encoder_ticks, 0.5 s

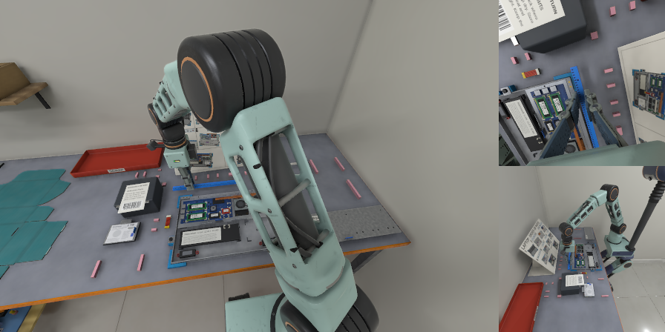R joints -31 32 1 92 -1 57 -58, 478 275 862, -1 -1 -100, 100 1 -1, 13. Torso joints 243. Base. Camera 2 124 1383, 71 -10 -69, -14 -99 0
1695,2408,2059,3092,2038,2699,1386,13,243,0,0,2048

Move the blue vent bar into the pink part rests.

1673,2484,2065,3011,2033,2700,1416,0,243,0,0,2048
